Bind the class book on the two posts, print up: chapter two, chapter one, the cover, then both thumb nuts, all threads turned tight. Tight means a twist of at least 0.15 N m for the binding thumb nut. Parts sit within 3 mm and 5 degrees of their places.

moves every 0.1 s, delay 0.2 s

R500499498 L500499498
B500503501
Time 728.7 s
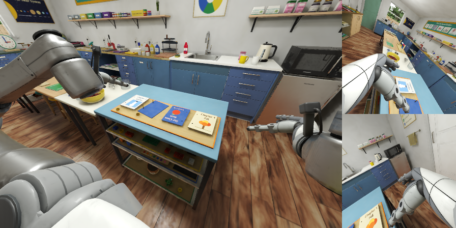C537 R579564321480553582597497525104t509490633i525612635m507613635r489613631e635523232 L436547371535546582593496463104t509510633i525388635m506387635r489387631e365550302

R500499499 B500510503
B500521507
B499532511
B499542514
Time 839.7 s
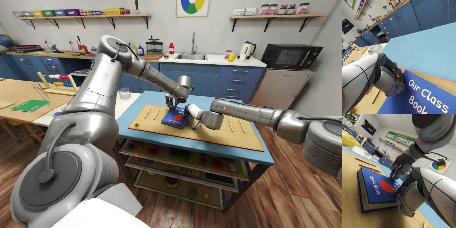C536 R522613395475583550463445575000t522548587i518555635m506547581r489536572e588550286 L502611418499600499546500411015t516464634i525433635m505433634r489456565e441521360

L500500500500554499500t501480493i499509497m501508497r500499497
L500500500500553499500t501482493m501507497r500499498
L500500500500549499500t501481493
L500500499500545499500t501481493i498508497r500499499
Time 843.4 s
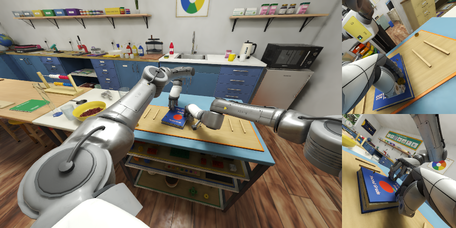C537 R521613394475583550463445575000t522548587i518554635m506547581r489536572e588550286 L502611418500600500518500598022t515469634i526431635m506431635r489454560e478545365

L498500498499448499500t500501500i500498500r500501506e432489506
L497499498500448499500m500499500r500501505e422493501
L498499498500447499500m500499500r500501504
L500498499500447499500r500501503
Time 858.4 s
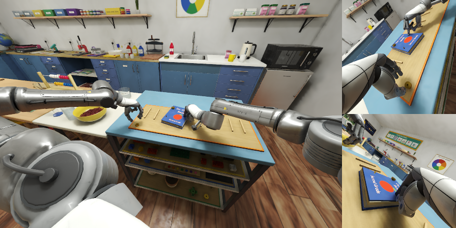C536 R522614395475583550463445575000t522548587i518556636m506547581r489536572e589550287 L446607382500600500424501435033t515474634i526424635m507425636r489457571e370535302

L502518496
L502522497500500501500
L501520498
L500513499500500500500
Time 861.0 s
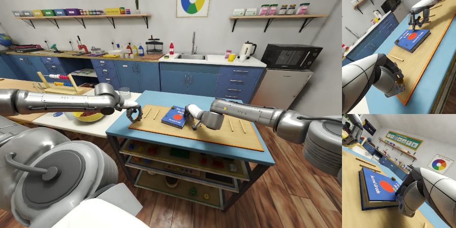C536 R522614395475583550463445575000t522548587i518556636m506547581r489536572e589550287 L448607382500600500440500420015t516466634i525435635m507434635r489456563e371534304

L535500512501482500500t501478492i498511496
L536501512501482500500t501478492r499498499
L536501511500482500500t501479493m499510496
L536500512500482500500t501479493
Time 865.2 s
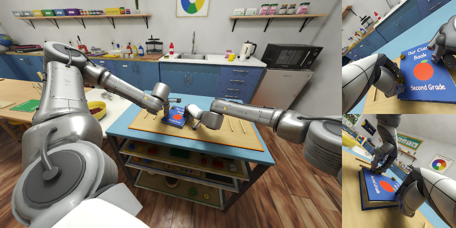C537 R521613394475583550463445575000t522548587i518556636m506547581r489536572e588550286 L491611396499600500490500400015t516466634i526435635m506434635r488453560e408525347

L499500499500550499500t497479493
L499500499500543499500t497479493
L499500500500536499500t497479493
L499500500500533500500t497480493
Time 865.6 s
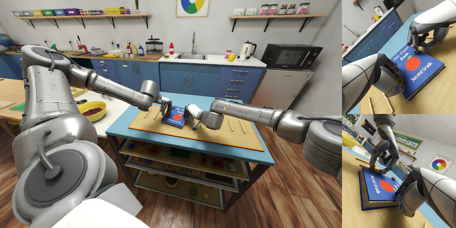C537 R522613394475583550463445575000t522548587i518556636m506547581r489536572e588550286 L491611396499600499429499430015t516466634i526435635m506434635r488453560e400525341

L499500500500532500500t497480493e510498507
L499500500500532500500t497480493m500510496
L499500500499533500500t497480493
L499500500499537500500t497480493
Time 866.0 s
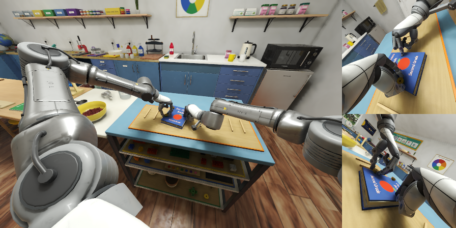C536 R521613395475583550463444575000t522548587i518556636m506547581r489536572e588550286 L491611396500600500404500471015t516466634i526434635m507434635r488453560e403524344

L500500500499544500500t496480493
L500500500499550500500t496481493
L500500500499552500500t496481493e541513527
L500500499499553500500t496481493m499511495
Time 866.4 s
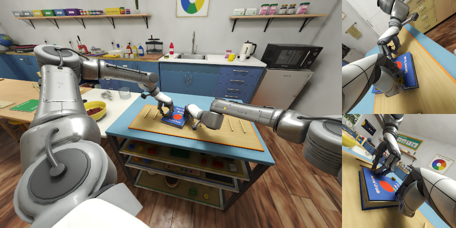C536 R521613395475583550463445575000t522548587i518556636m506547581r489536572e588550286 L491611397500600500404500527015t516465633i526434635m507434635r488453560e413527351

L500500499499552501500t496480493e546513523
L500500500500553501500t496480493
L500500500500552501500t497478492i498512496m500511495e545510517
L500500500500552501500t496478492
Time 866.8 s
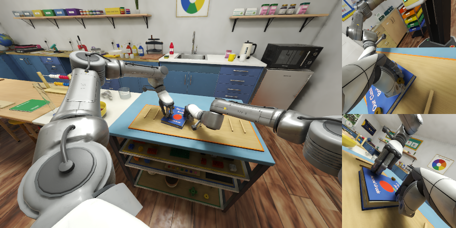C537 R521613394475583550463445575000t522548587i518556636m506547581r489536572e588550286 L491611396501600500449500586015t516466634i526435635m506434635r488453560e430532360

L500500500500552501500t496478492e535506509
L500500499500552501500t496478492
L500499499500551501500t496478492e522501504
L500500500500551501500t496478492i498511496
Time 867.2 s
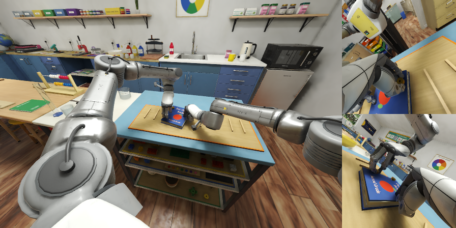C537 R521613394475583550463445575000t522548587i518556636m506547581r489536572e588550286 L491611396501600500524500597015t516466634i526435635m507434635r488453560e443535364

L500500500501552501500t496478492m500510496
L500499499501542500500t496479492i498510496e503499501
L500499499500522500500t496479492
Lt496478492
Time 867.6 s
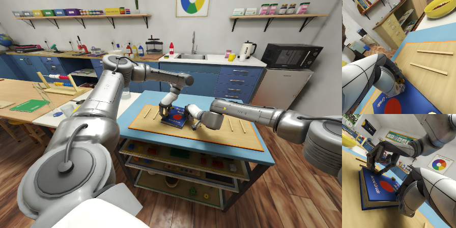C537 R521613394475583550463445575000t522548587i518556636m506547581r489536572e588550286 L490611397500600499578500562015t516466634i526435635m507434635r488453560e445534364

Lt496477492
Lt496476492
Lt498487496i499506498m500506498
L500500500500499500500t500499500i500501500m500501500
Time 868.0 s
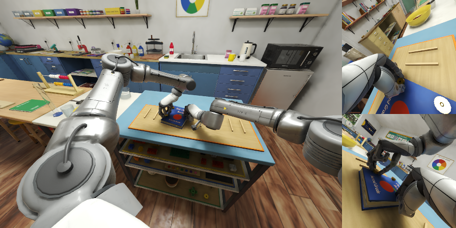C537 R521613394475583550463445575000t522548587i518556636m506547581r489536572e588550286 L491611396500600499589500546015t516467634i526436634m507435635r488453560e445534364

L500500500500497500500t500501500i500499500m500499500
L500500500500497500500
L500500500500494500500t500500499i500499500m500499500
L500500500500487500500t500501500i500499500m500499500
L500500500500475500500t499504500i500495500m500496500
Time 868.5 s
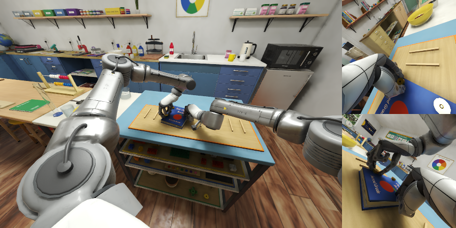C537 R521613394475583550463445575000t522548587i518556636m506547581r489536572e588550286 L491611397500600499587500549019t515469634i526434635m507433635r488453560e445534364

L500499499500460500500i500496500m500495499e502503501
L500499499500449500500t500502500i500497500
L500499500500445500500i500498500m500497500r500502505e489501498
L500499500500444500500i500498501r500501505
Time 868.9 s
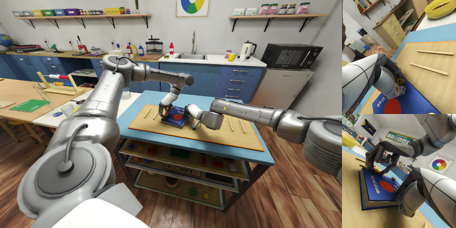C537 R521613394475583550463445575000t522548587i518556636m506547581r489536572e588550286 L491611396500600500557500582027t515473634i526430635m507429635r488453560e445535364

L500499499500444500500i500498501r501501506e473496493
L500499499500444500500r501501505
L500499499500444499500i499499500r500501505
L499499499500443499500r500501504e456489482
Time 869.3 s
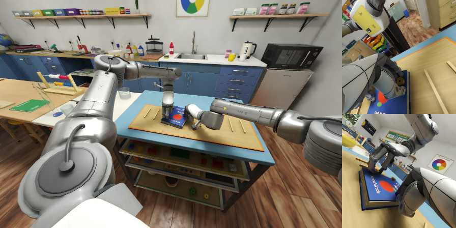C537 R521613394475583550463445575000t522548587i518556636m506547581r489536572e588550286 L491611396499600500480500598029t515472634i526427636m507427635r489455566e434533361

L499499499500444499500r500501502
L500498499501444499500
L500499499501444499500e460486473
L499499499501448499500
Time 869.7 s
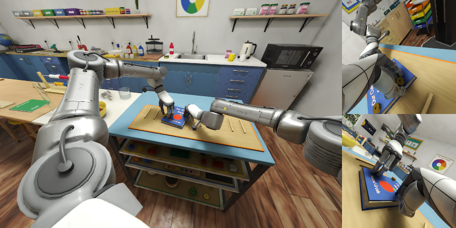C537 R522614394475583550463445575000t522548587i518556636m506547581r489536572e588550286 L491611397498600499415499552030t515472634i525427636m507427635r489456571e415528353

L500499498501458499500e478488481
L501499498501466499500
L501499498501469499500
L502500497501470499500
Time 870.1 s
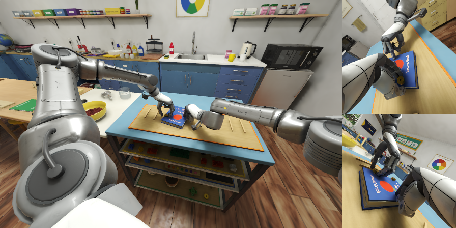C537 R522614394475583550463445575000t522548587i518556636m506547581r489536572e588550286 L490611397499600499401498485030t515472634i525427636m507426635r489456571e405523344

L502499497501470499500
L502499497501470500500
L501500498501467500500
L501500499501459500500
